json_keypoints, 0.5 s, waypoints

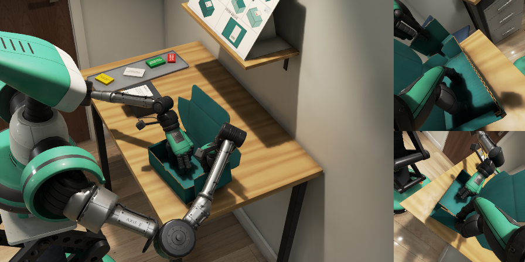R 493 -154 132, 3 -17 -98, -15 97 -18, 0, tips 15 39 123, 21 51 125, 7 51 124, -10 42 56, -22 42 51. L 464 28 17, 1 0 -100, -15 99 0, 54, tips 15 -12 124, 24 -82 125, 6 -81 125, -10 -41 65, -21 -39 59. Base. Camera -45 -1075 1255, 35 66 -66, 89 -45 2
{"right": {"points": [489.0, -133.2, 249.8, 494.3, -163.8, 133.5, 491.4, -144.4, 129.9], "thumb": [14.8, 38.9, 123.0], "index": [20.9, 50.8, 125.5], "middle": [7.2, 51.1, 124.2], "ring": [-9.9, 41.9, 56.2], "little": [-21.8, 41.7, 50.7]}, "left": {"points": [462.6, 27.7, 137.1, 458.2, 64.5, 17.0, 469.5, -9.1, 17.2], "thumb": [14.8, -12.0, 124.1], "index": [23.9, -82.0, 125.2], "middle": [6.2, -81.0, 124.8], "ring": [-9.9, -40.7, 64.7], "little": [-21.0, -38.9, 58.5]}, "base": [0.0, 0.0, 0.000]}

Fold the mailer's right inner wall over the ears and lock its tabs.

{"right": {"points": [476.0, -34.1, 238.3, 484.8, -92.6, 133.5, 482.1, -74.7, 125.1], "thumb": [19.1, 64.2, 111.0], "index": [19.3, 33.8, 117.3], "middle": [5.2, 40.1, 118.2], "ring": [-9.9, 42.9, 55.2], "little": [-21.4, 41.7, 50.6]}, "left": {"points": [462.5, 28.2, 124.8, 457.5, 66.5, 5.5, 468.4, -5.4, 4.1], "thumb": [14.8, -13.4, 124.3], "index": [23.8, -81.4, 125.7], "middle": [6.2, -81.2, 124.9], "ring": [-10.0, -40.8, 64.9], "little": [-20.6, -38.8, 58.5]}, "base": [-0.1, -0.1, 0.000]}
